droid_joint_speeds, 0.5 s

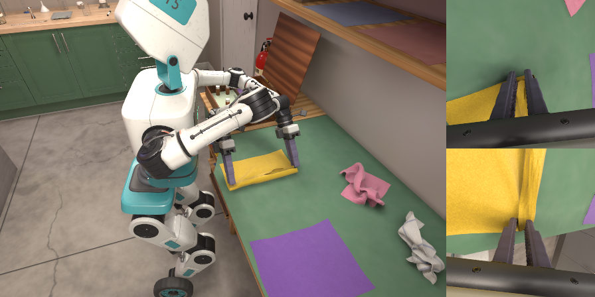R joints 113 -12 -116 117 -73 86 -79, 265 -79 23, 16 -54 -83, 23 -79 56, 16. L joints 72 33 -79 95 79 -57 74, 538 6 23, 24 -53 -81, 18 -80 58, 15. Torso joints 281. Base. Camera 215 -790 812, 2 75 -66, 100 -4 -1

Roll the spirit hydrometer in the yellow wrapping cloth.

[0.00, 0.10, 0.08, -0.02, 0.09, 0.05, -0.15, 0.88, 0.02, 0.02, 0.02, -0.02, 0.05, -0.03, -0.04, 0.88, 0.000, 0.000, 0.000, 0.000]
